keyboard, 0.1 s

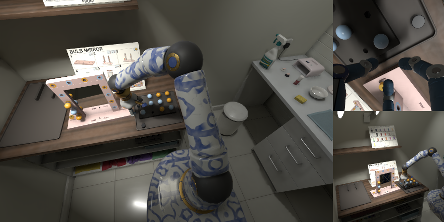R -182 662 475, 6 98 20, -79 17 -59, 37, tips 0 -26 146, 23 13 146, -23 13 146. Base. Head -10 55. Camera 755, 0 82 57, 100 0 0

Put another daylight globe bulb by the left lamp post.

> d9 f1 w3 k3 e2 j1 x1
